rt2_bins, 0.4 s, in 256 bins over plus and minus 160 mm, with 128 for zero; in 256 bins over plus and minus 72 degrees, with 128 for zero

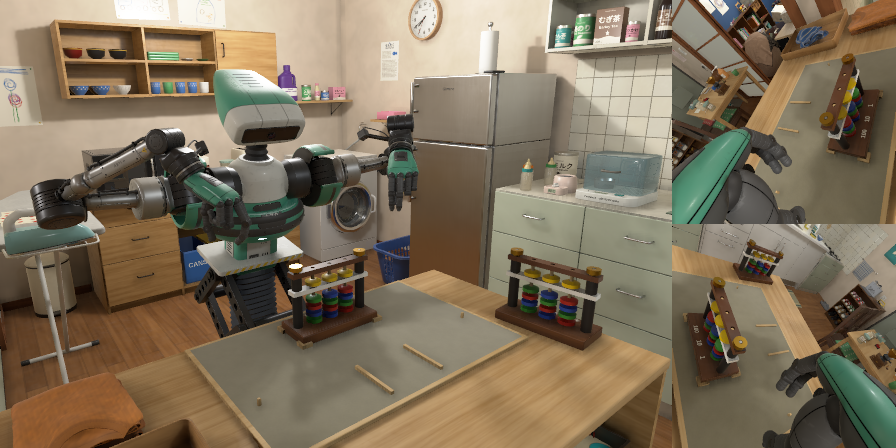R 407 -250 274, 0 0 -100, 77 64 0, 46, tips 15 16 124, 24 77 125, 6 78 126, -10 41 66, -21 39 60. L 406 220 273, -1 -1 -100, -76 64 0, 46, tips 15 -16 124, 24 -77 125, 6 -77 126, -10 -41 66, -22 -39 60. Base. Camera 1298 -607 557, -78 56 -27, 59 81 -2

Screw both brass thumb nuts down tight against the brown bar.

1 128 128 128 128 128 128 131 128 128 128 128 128 128 128 128 128 128 128 128 128 128 128 128 128 128 128 128 128 133 128 128 128 128 128 128 128 128 128 128 128 128 128 128 128 128 128 128
